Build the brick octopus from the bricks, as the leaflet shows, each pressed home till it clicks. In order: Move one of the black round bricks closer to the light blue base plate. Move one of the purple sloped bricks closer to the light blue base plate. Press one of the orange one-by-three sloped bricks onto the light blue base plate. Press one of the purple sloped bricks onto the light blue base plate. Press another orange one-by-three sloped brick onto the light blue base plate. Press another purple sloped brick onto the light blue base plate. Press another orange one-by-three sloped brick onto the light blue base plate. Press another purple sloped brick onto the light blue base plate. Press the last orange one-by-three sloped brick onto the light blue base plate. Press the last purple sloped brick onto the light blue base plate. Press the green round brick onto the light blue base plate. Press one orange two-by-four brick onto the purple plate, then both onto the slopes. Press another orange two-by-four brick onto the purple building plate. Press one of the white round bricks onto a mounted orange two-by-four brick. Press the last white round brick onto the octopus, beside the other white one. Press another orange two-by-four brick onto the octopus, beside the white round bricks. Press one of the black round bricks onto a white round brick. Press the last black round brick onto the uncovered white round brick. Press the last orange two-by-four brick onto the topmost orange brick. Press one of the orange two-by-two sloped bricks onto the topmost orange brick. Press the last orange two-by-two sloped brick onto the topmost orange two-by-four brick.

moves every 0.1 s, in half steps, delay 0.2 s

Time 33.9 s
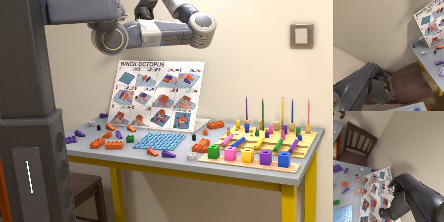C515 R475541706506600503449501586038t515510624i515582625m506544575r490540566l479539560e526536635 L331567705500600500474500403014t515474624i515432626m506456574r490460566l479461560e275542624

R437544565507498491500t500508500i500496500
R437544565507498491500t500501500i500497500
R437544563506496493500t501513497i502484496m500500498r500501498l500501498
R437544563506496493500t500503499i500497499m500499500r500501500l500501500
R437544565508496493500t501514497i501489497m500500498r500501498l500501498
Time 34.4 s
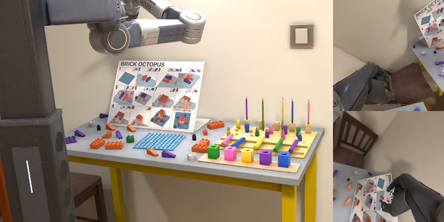C515 R457553725514599508446501584018t515523624i516569625m506544574r490540566l479539560e518535653 L331567705500600500474500403014t515474624i515432626m506456574r490460566l479461560e275542624

R437542565508496493500t499496501i498508502m500500501r500500501l500500501e449502556
R437544565508496493500
R437544565507498491500
R439546564505498492500t500497501
R440550562506496493500
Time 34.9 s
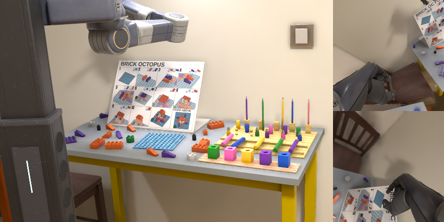C515 R441564741520597513443500582007t515531623i516563624m506544574r490540565l479539559e504536669 L331567705500600500474500403014t515474624i515432626m506456574r490460566l479461560e275542623

R441556559507496495500e432516539
R448564554507498495500e437518531
R455572550507498495500
R463582542505498496500
R471590535503498497500
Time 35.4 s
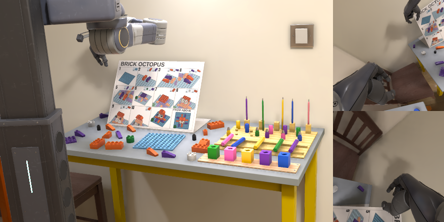C515 R422580761527594519440501580015t515525624i515568625m507544574r490540566l479539560e485540681 L330567705500600500474500403014t515474624i515432626m506456574r490460566l479461560e275542623

R478594526504500499500
R484598519504500499500e458540503
R489602515
R493600509502500499500
R497588503
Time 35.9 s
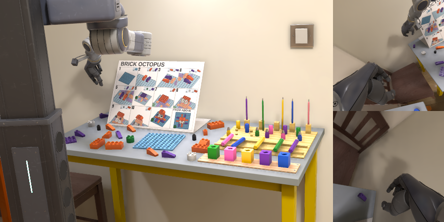C515 R413605770529593522439500580015t515525624i515568625m507544574r490540566l479539560e471551684 L330567705500600500474500403014t515474624i515432626m506456574r490460566l479461560e275542623

R500570500
R502550499
R501532497
R503516497
hold
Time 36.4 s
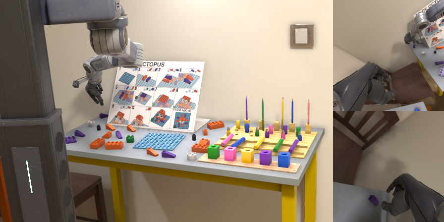C515 R411626772530593522439500579015t515525624i515568625m507544574r490540566l479539560e463561683 L330567705500600500474500403014t515474624i515432626m506456574r490460566l479461560e275542623

hold
hold
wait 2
R506498498
hold
hold
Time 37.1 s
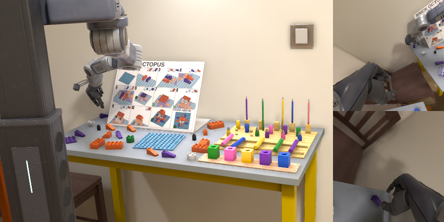C515 R411629772530593523439500580015t515525624i515568625m507544574r490540566l479539560e462562682 L330567705500600500474500403014t515474624i515432626m506456574r490460566l479461560e275542623

hold
R509512495
R513526490500498500500e504506499
R512530493
R509530495
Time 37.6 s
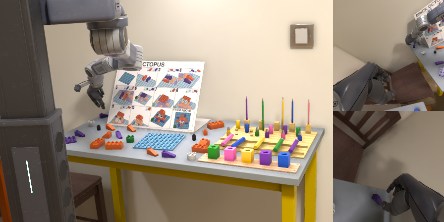C515 R412630772530593523439500579015t515525624i515568625m507544574r490540566l479539560e463563682 L330567705500600500474500403014t515474624i515432626m506456574r490460566l479461560e275542623

R504528494
R503522497
R501516497
R501512497
hold
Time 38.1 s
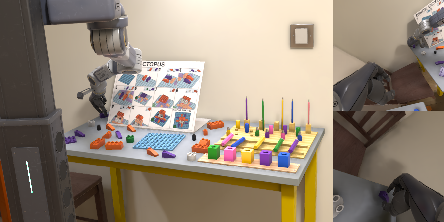C515 R414639771530593523439500579015t515525624i515568625m507544574r490540566l479539560e462565681 L330567705500600500474500403014t515474624i515432626m506456574r490460566l479461560e275542623

R501500497
Rt500505500i500496500
Rt500506500
Rt500506500i500495500
Rt500505500i500495500
